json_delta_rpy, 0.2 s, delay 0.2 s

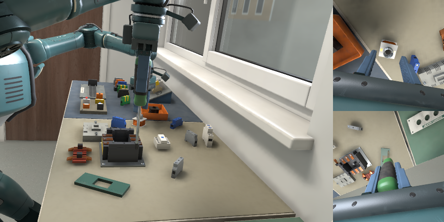R 437 -261 271, 0 1 -100, -14 -99 -1, 29. L 490 221 73, 0 0 -100, -61 -79 0, 52. Base. Camera 377 -850 402, 19 94 -29, 98 -16 12

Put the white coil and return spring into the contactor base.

{"right": {"grip": 0.00}, "left": {"position": {"x": 0.2, "y": 0.2, "z": -6.7}}}
